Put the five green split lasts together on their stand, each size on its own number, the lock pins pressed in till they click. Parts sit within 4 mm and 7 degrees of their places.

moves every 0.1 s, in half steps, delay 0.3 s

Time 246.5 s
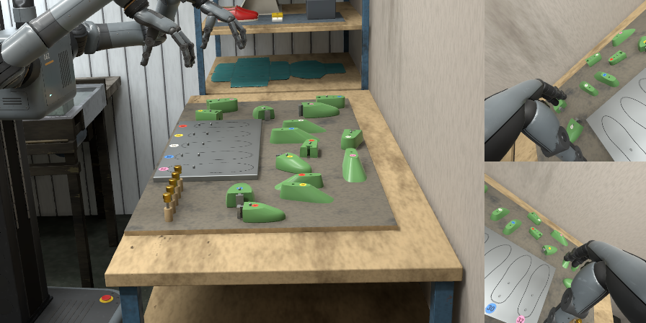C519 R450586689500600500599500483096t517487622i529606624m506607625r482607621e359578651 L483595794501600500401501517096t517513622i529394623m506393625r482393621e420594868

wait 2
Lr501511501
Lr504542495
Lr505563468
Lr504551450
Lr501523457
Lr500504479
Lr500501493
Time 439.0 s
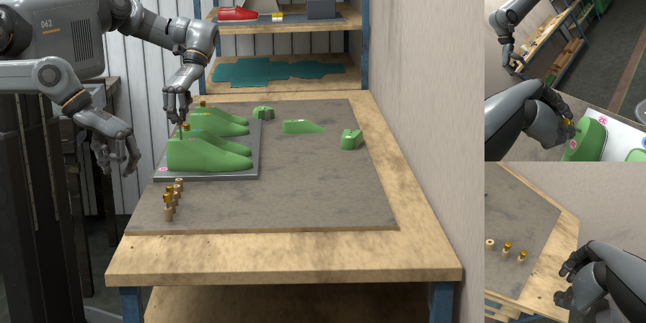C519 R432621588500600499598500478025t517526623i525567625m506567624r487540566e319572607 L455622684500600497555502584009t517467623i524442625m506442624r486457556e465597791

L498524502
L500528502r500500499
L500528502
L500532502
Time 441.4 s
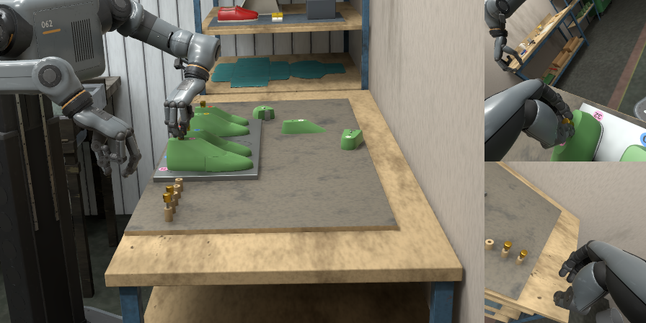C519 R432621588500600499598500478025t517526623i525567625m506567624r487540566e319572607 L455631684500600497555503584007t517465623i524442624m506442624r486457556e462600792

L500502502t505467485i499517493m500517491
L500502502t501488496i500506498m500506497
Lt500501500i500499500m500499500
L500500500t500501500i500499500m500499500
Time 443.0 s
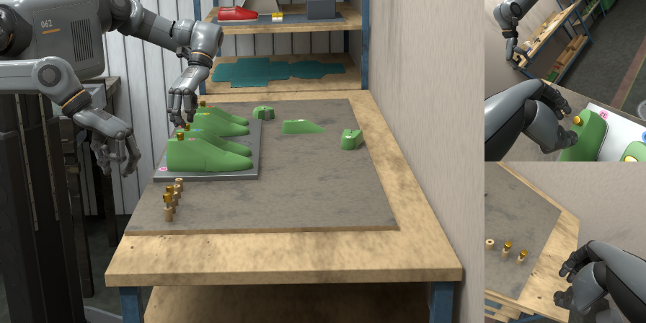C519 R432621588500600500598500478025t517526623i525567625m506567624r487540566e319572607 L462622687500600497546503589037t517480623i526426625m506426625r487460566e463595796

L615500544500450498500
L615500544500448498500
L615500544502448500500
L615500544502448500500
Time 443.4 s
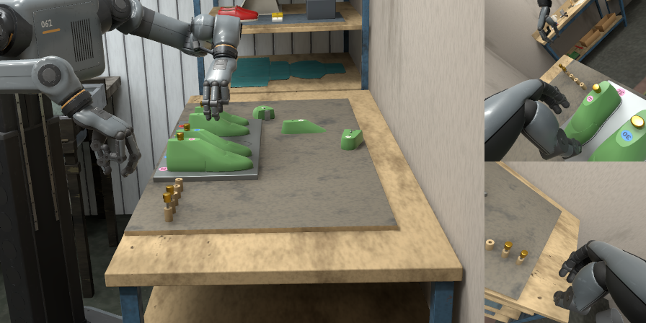C519 R432621588500600499598500478025t517526623i525567625m506567624r487540566e319572607 L482621694500600497517502598059t516491624i527415625m506415625r487460567e461592802

L617500544500448498500
L615500544500448498500
L615500544500448500500
L615502542500448500500
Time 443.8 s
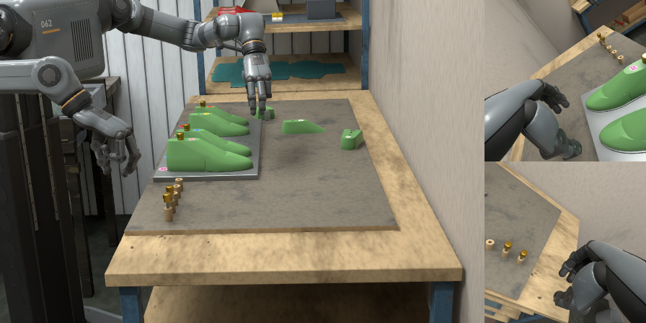C519 R432621588500600499598500478025t517526623i525567625m506567624r487540566e319572607 L510621705501600498474502597060t516492624i527415625m506415625r487460567e460590806

L615510542500450498500
L617526544502448498500
L615544544502448500500
L611562541500450500500
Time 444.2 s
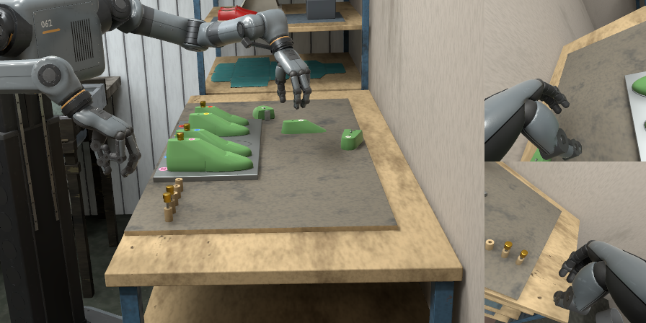C519 R432621588500600499598500478025t517526623i525567625m506567624r487540566e319572607 L532621713500600498443501582060t516492624i527415625m506415625r487460567e462589803

L605572539500452498500
L584570531500462498500
L563560524500472498500
L537540512500484498500
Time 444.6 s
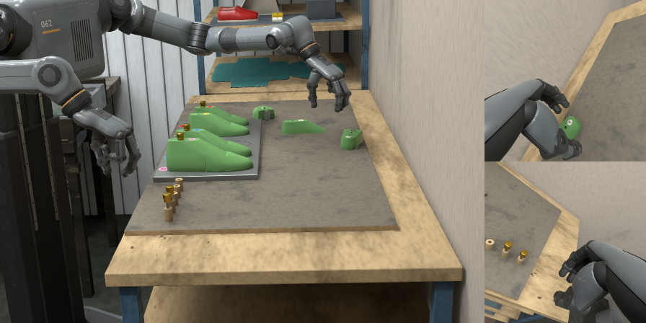C519 R432621588500600499598500478025t517526623i525567625m506567624r487540566e319572607 L557630723499600499417500555060t516492624i527415625m506415625r487460567e467591793

L516520502502492498500
L504508499
hold
L500500500500500498500
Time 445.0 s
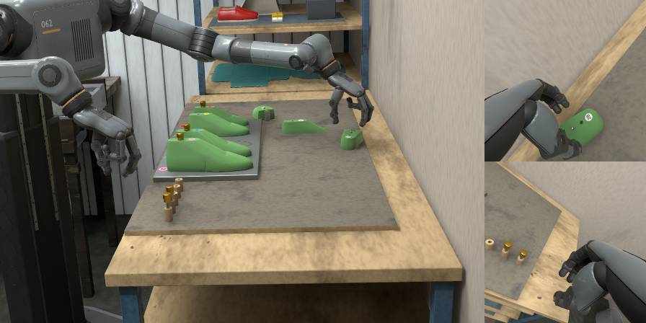C519 R432621588500600499598500478025t517526623i525567625m506567624r487540566e319572607 L571642728500600498407500536060t516492624i527415625m506415625r487460567e469593782

hold
hold
L498510498
L497522495
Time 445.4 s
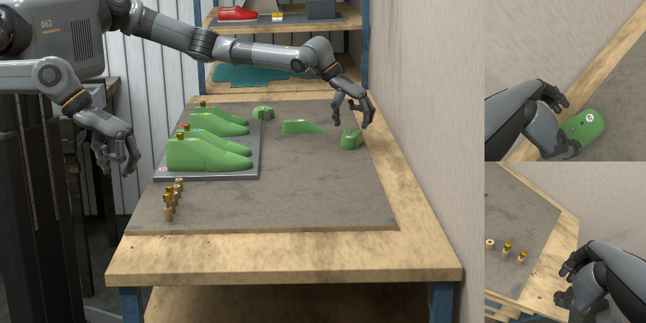C519 R432621588500600499598500478025t517526623i525567625m506567624r487540566e319572607 L572643728500600499406501535060t516492624i527415625m506415625r487460567e470593781

L497532495
L496536497
L498536500
L500530500t500496500i500503500m500503500
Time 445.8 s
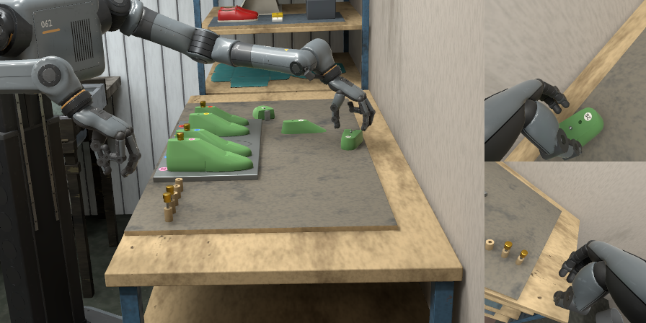C519 R432621588500600499598500478025t517526623i525567625m506567624r487540566e319572607 L572645728501600499406501535060t516492624i527415625m506415625r487460567e469594780

L500520500t500494500i500505500m500505500
L500512500i500505500m500505500
L498506500t500495500i500505500m500505500
Lt500496500i500505500m500505500
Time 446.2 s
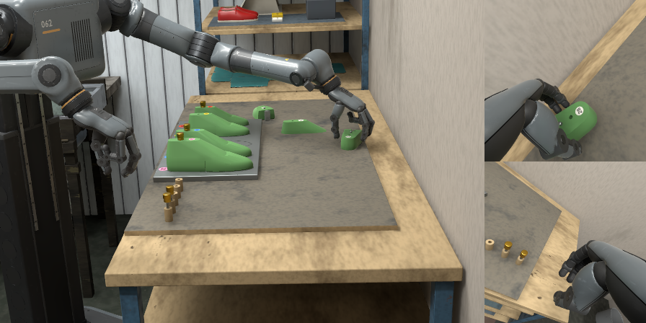C519 R432621588500600499598500478025t517526623i525567625m506567624r487540566e319572607 L572653728500600499406501535057t516490624i527417625m506416625r487460567e468597778

L500500502t500496500i500505500m500505500
Lt500501500i500505500m500500499
Li500501500m500499500
L500500500t501493499i500502500m500504499r500500499
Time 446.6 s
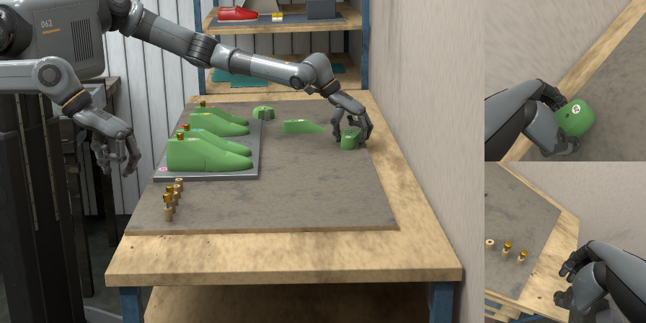C519 R432621588500600499598500478025t517526623i525567625m506567624r487540566e319572607 L571654728501600499406501535046t517485624i526423625m506422625r487460567e468597778

Lt501485498i500505499m500508499r500500497
Lt502480497i499508499m500510498
Lr500500497
Lt501481497i499509499m500510498r500500497
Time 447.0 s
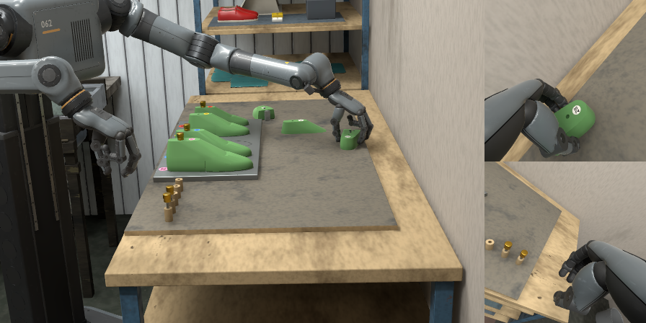C519 R432621588500600499598500478025t517526623i525567625m506567624r487540566e319572607 L571654728501600499406501535045t516485624i526425625m506422625r487460566e468597778

Lr500500497
L500494500i499509498r500500497
L500484500
L500462500r500499497
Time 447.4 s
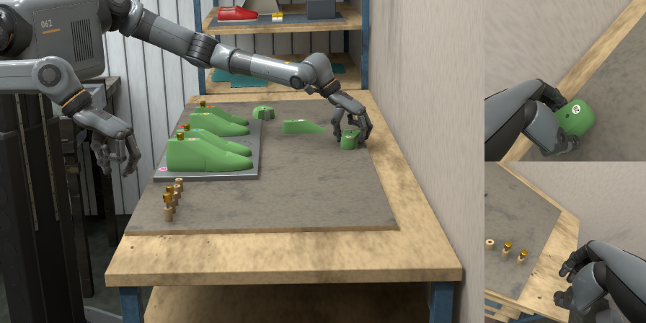C519 R432621588500600499598500478025t517526623i525567625m506567624r487540566e319572607 L571654728501600499406501535042t517483624i526425625m506424625r487460562e468597778

L500442500
L500424500
L500412500r500499499
L500408500
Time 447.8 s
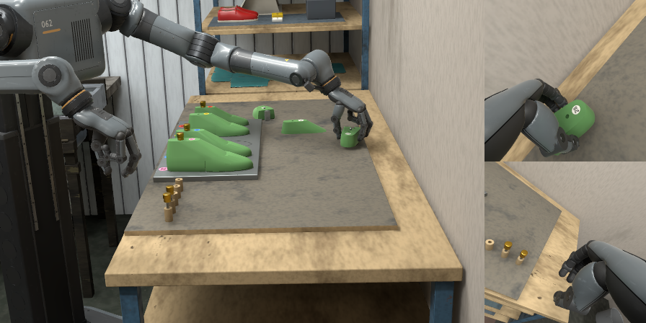C519 R432621588500600499598500478025t517526623i525567625m506567624r487540566e319572607 L572649728501600499406501535042t516483624i526426624m506424625r487459559e469595780

L500412500e512466514
L500422500m500510497r500499499
L500434500
L500456500
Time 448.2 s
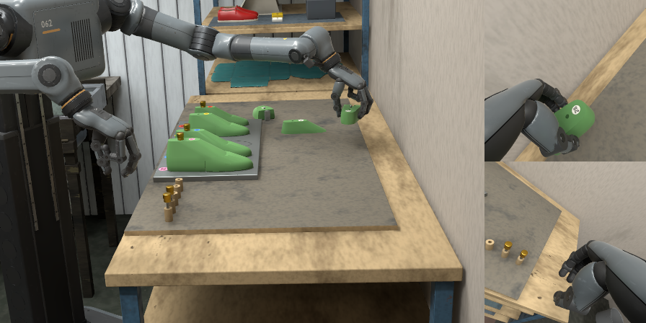C519 R432621588500600499598500478025t517526623i525567625m506567624r487540566e319572607 L572631728501600499406501535042t516483624i526426624m506424625r487458557e471589783

L500478500
L500492500
hold
hold
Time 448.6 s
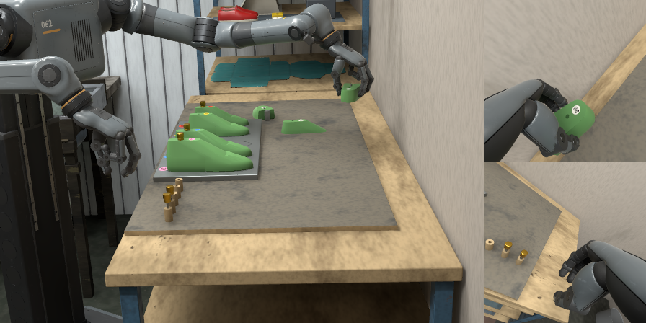C519 R432621588500600499598500478025t517526623i525567625m506567624r487540566e319572607 L572619728501600499406501534042t516483624i526426624m506424625r486457556e472586784

B500500505
B500500518
L500500502 B501500537
R503498505 L501500506 B501500555
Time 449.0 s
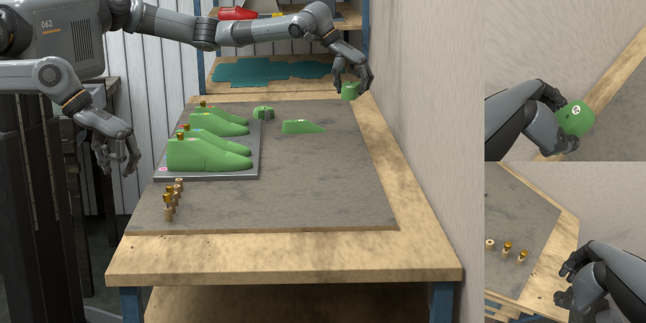C519 R432621588500600499598500478025t517526623i525567625m506567624r487540566e319572607 L572619728501600499406501534042t516483624i526426624m506424625r486457556e472586784

L503502509498498500500 B501500563
B501500562
L498498502 B501500553
B500500538
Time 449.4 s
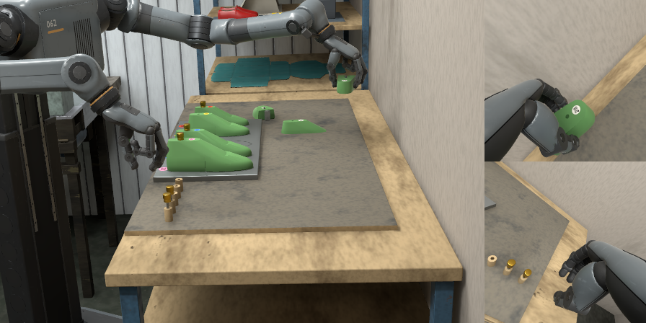C519 R452621600500600500600500492025t517526623i525567625m506567624r487540566e337573603 L570619758501600499402501520042t516483624i526426624m506424625r486457556e464586799

B500500519
R497502495 L499496494
R497502495 L501496492
R499500496 L501498496
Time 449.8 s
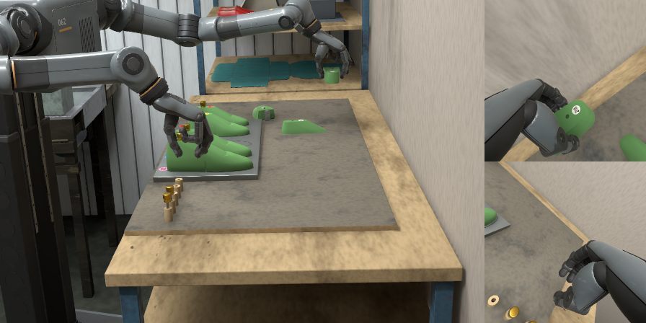C519 R467621613500600499600500504025t517526623i525567625m506567624r487540566e352573601 L566619784501600499400501508042t516483624i526426624m506424625r486457556e456586811

hold
hold
hold
hold
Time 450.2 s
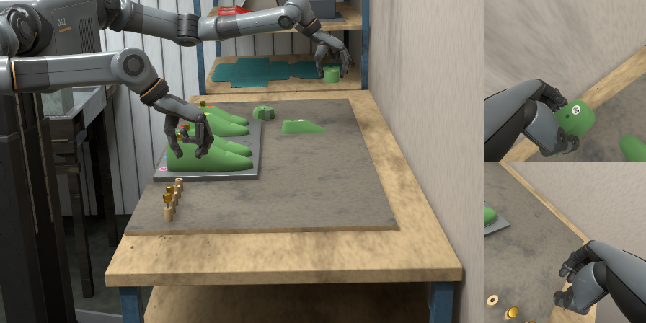C519 R467621611500600500600500504025t517526623i525567625m506567624r487540566e352572601 L566619782501600499400501509042t516483624i526426624m506424625r486457556e455586811

hold
L494498497500502500500
L485498494500506500500
L462498482500516500500
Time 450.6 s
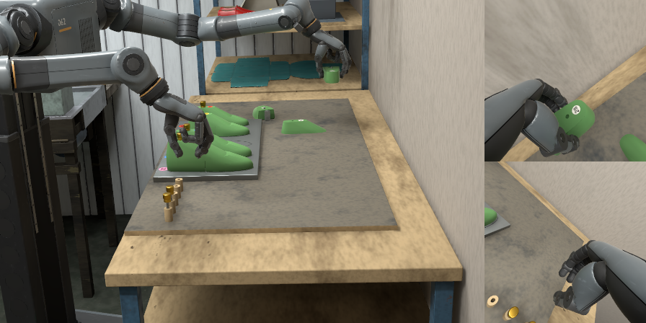C519 R467621612500600499600500504025t517526623i525567625m506567624r487540566e352572601 L566619783501600499400501508042t516483624i526426624m506424625r486457556e455586811

L440498470500526500500
L413498458500538500500
L397498448500546500500t503481496
L388500442500550502500
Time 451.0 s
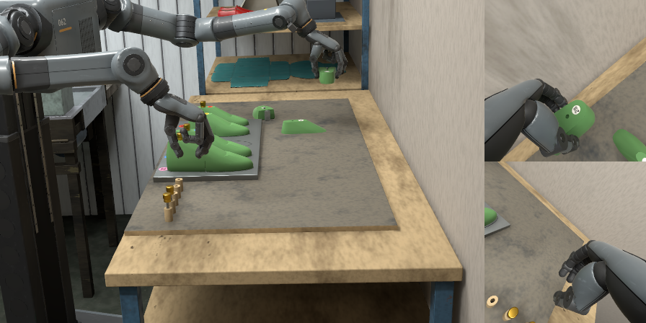C519 R467621612500600500600500504025t517526623i525567625m506567624r487540566e353572601 L559619779501600499402501519042t516483624i526426624m506424625r486457556e451588817

L384498440500552502500
R498500498 L382498439500552502500
L384500440500552502500
L384500440500552502500
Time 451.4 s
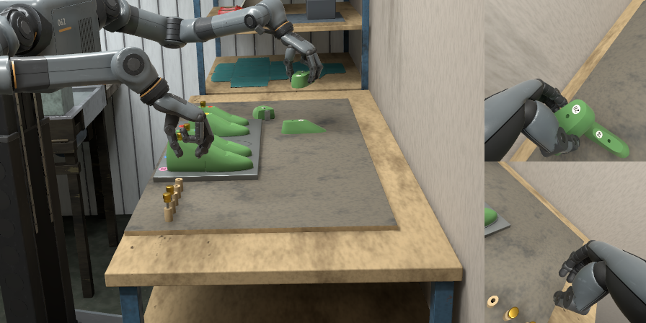C519 R467621612500600500600500504025t517526623i525567625m506567624r487540566e353572601 L539619769501600499412502548042t517483624i526425624m506424625r486457556e442590826

L384502442500552502500
L384510442500554502500
L384522442500554502500t500481497
L384542442500552502500
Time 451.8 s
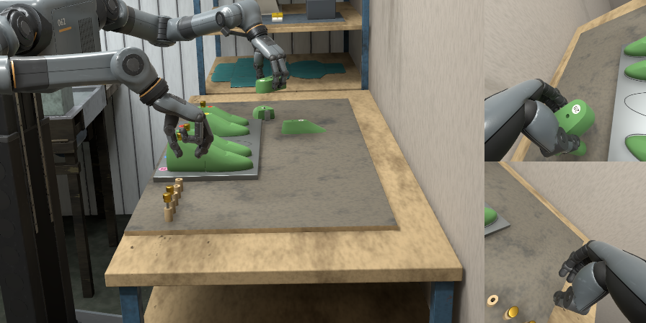C519 R466621612500600500600500504025t517526623i525567625m506567624r487540566e352572601 L514619757502600499436502577042t518483624i526425624m506424624r486457556e433589834

L384562442500552502500
L385572444500550502500
L393574447500548502500
L412570456500538502500
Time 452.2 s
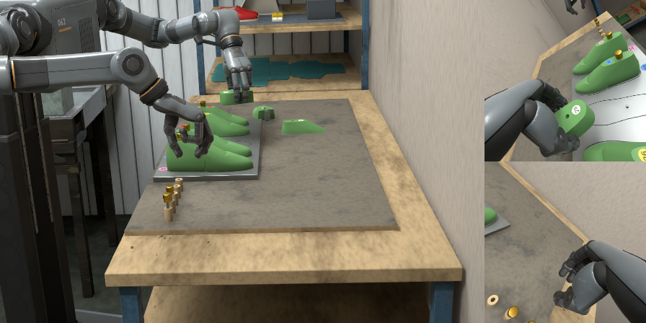C519 R466621611500600500600500504025t517526623i525567625m506567624r487540566e352572601 L486628743501600500475501597042t516483624i526426624m506424625r486457556e426592837

L434560466500530502500
L459540479500518502500
L481520491498508500500
L494508499
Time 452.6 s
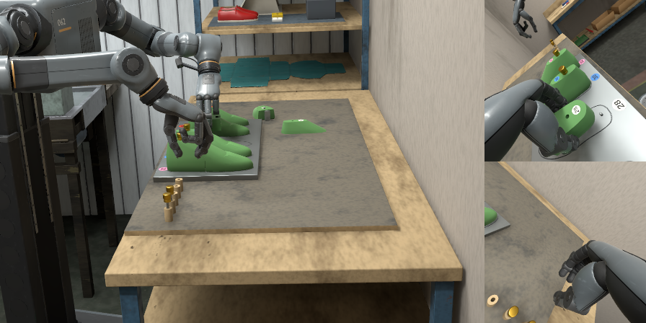C519 R466621611500600500600500504025t517526623i525567625m506567624r487540566e352572601 L468641734501600500502500600042t516483624i526426624m506424625r486457556e425597835

L498502500
hold
hold
L500502502502500500500
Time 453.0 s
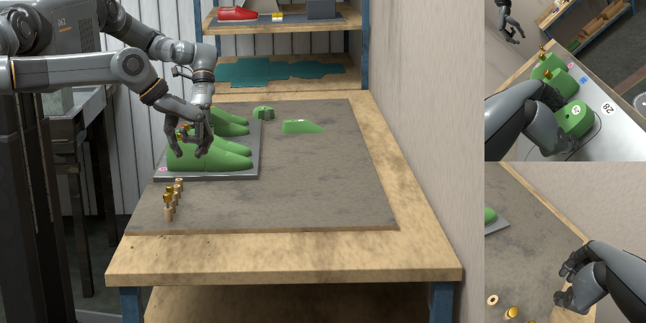C519 R466621612500600500600500504025t517526623i525567625m506567624r487540566e352572601 L464646732501600499508501600042t516483624i526426624m506424625r486457556e424600834

L500504502
L500508502
L500510502
L500510500502498498500
L500506500
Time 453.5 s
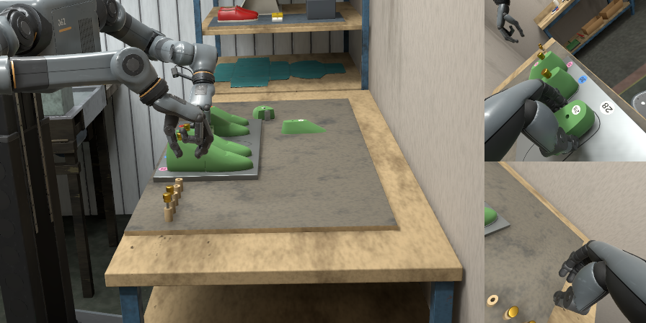C519 R466621611500600500600500504025t517526623i525567625m506567624r487540566e352572601 L464646732501600500508500600042t516483624i526426624m506424625r486457556e424600834

L500502500500500500500
L500502502
L498502502
L498504500
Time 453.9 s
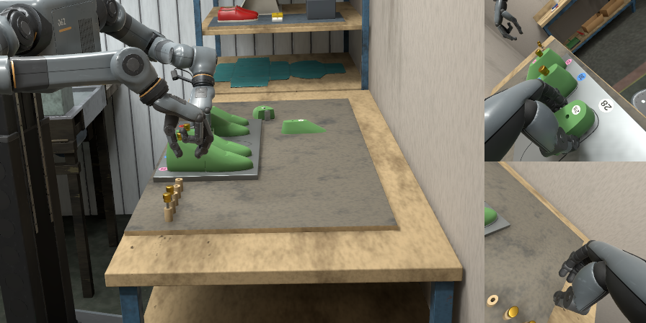C519 R466621611500600500600500504025t517526623i525567625m506567624r487540566e352572601 L464648732501600501507499600042t516483624i526426624m506424625r486457556e423600834

L498504498
L500506498
L502506500t502480496
L500506500
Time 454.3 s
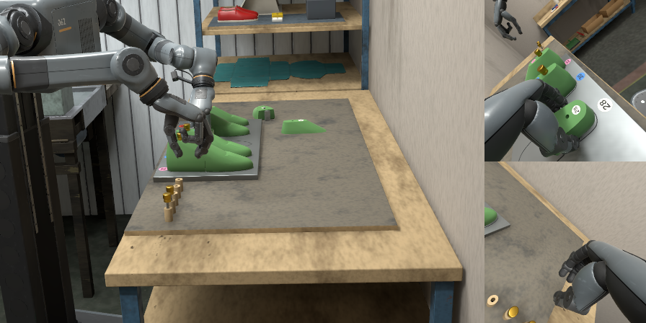C519 R466621612500600500600500504025t517526623i525567625m506567624r487540566e352572601 L464649733501600500507500600042t516483624i526426624m506424625r486457556e423600834

L500504500
hold
hold
R498500502500496500500 Lt501490499i500504500m500505499
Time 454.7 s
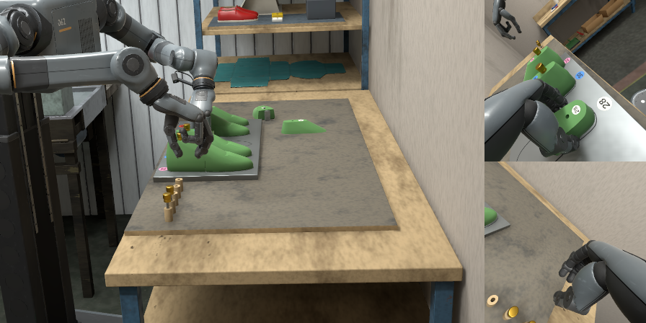C519 R466621612500600500600500504025t517526623i525567625m506567624r487540566e352572601 L464651732501600500507500600042t516483624i526426624m506424624r486457556e423601833

R495500503500490500500t500499500i500502500m500502500 Lt500501500i500501500m500501500
R489500508500474500500 L500498500i500499500m500499500
R480500513500458500500 Lt500501500i500498500m500498500
R471504518500444500500 L500492502t500501500i500497500m500498500
R466514521500434500500 L500482502t500499500i500499500
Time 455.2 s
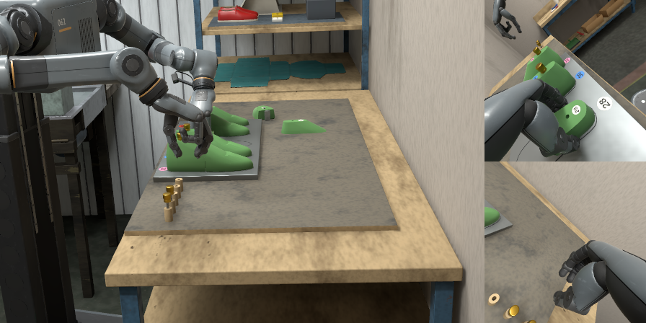C519 R466621612500600499599500510026t517526623i525568625m506568624r487540566e352571601 L464651732501600500507500600044t516485624i526425625m506424625r486457556e423601833

R464532521500428500500 L500458500t500505500i501494500m500495500r500501502
R466550521500428500500 L502434502500498500500t500510500i501489500m500489500r500501505
R471558518500436500500 L510414516500490500500t500511500i501488500m500489500r500501505
R477554517500450500500 L521408534500478500500i501492500r500501505
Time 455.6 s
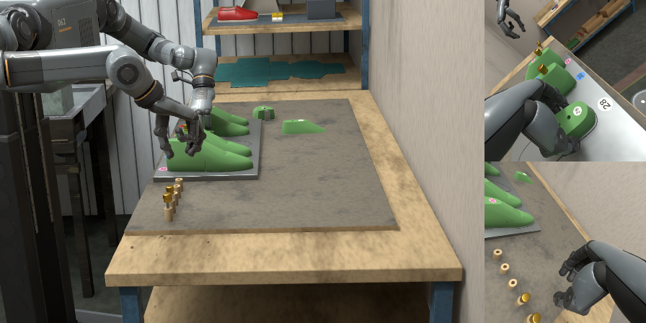C519 R460622616501600499589500545028t517525623i526569625m506569624r487540566e351570601 L464649733501600500507500600047t516486624i526423625m506422625r486457556e423600834

R486536512500468500500 L535414560500460500500m500497500r500501505
R493518507500484500500 L546426582500444500500r500501504
R497506504500494500500 L558450598500432502500r500500503e433470538
L564476607500426502500e429492525
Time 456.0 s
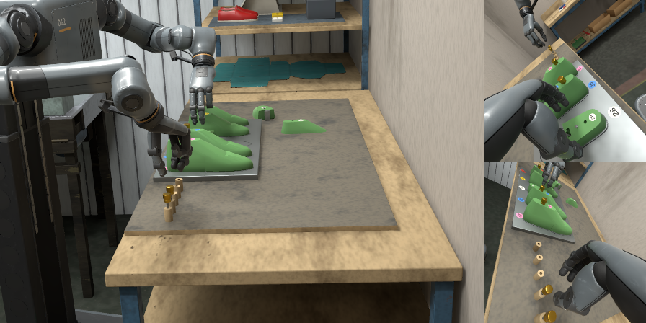C519 R454633619501600500560499580028t517525623i526569625m506569624r487540566e353579602 L467632736501600500499500600069t516496624i527411625m506410625r487459562e424593838

R498500498 L568492610500424500500t501500500r500500501e433506516
L570500612502422500500
L569502614502422500500
L569502616502422500500
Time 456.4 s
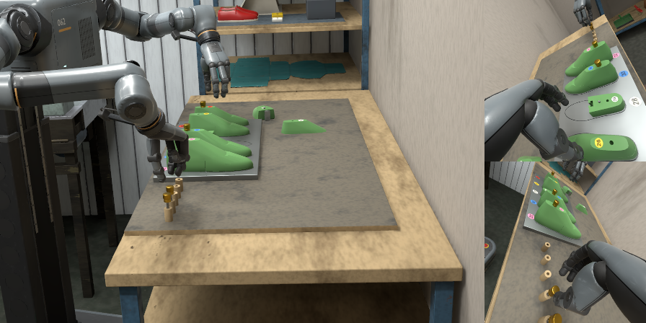C519 R453636621501600500554499584028t517525623i526569625m506569624r487540566e355581602 L478620756500600499454501589072t516498624i528410625m506409625r487459566e411586846

L569502614500422498500
L569502614500422498500
L568504612500424500500
L564502607502426500500
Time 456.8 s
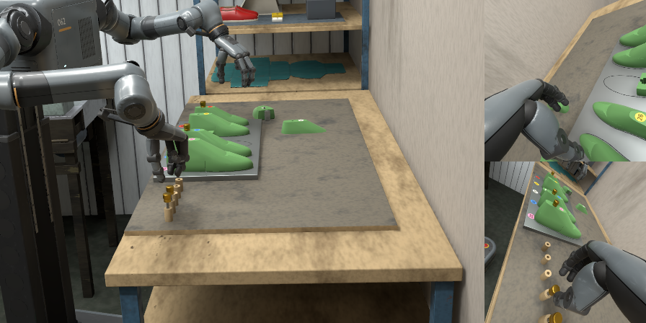C519 R453636620501600500554499584028t517525623i526569625m506569624r487540566e354580602 L493620779500600499413500550071t517497624i528410625m506409625r487460567e402589847

L553502591502438500500
L540502569502452498500
L524504542502470498500
L511502520502486498500
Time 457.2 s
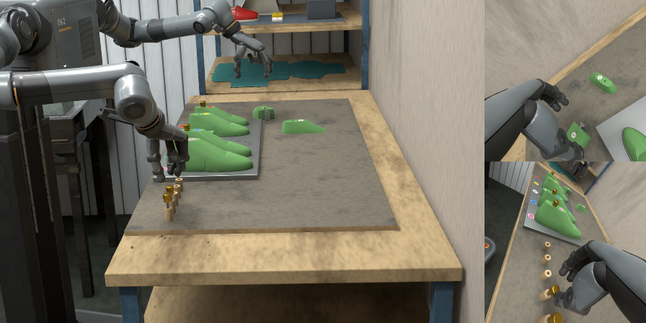C519 R453636620501600500554499584028t517525623i526569625m506569624r487540566e354580602 L509620805500600498400500491071t517497624i528410625m506409625r487460567e405591845

L503500507
hold
L500502502
hold
